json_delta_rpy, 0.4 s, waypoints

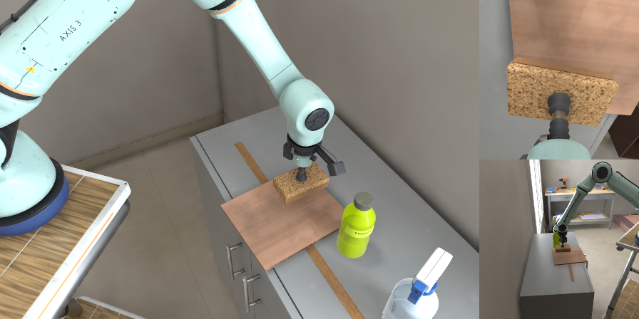R 542 -548 96, 0 0 -100, -94 35 0, 0. Camera -32 -651 755, 64 28 -72, 34 -94 -6

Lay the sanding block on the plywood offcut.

{"arm": {"position": {"x": -38.8, "y": 21.6, "z": -43.0}, "rotation": {"roll": 0.2, "pitch": 0.2, "yaw": 0.0}}}
